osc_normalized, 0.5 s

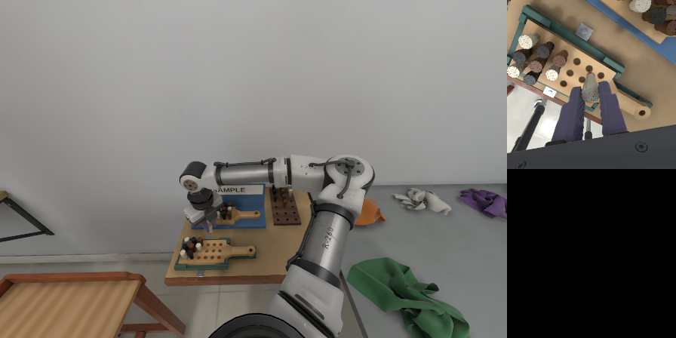R 600 171 136, 1 -1 -100, 75 -66 1, 17. Base. Camera 257 4 647, 80 3 -60, 4 -100 0

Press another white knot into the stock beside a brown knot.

[-0.065, 0.088, 0.001, 0.000, 0.000, 0.000, 1.00, 0.000, 0.000, 0.000]
